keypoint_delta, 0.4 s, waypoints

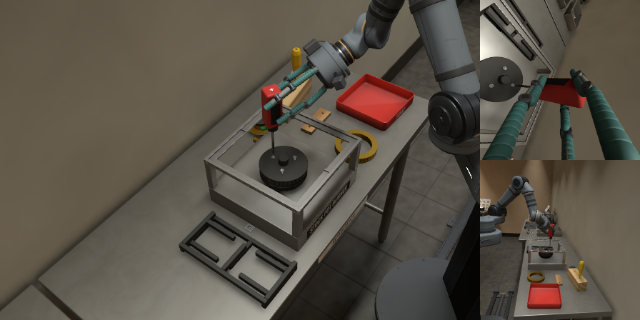R 27 783 927, -82 49 -31, -21 -75 -62, 60. Base. Camera 1087, -5 72 69, 100 7 0

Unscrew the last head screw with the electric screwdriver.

R500514500496484488504514513 B500500500
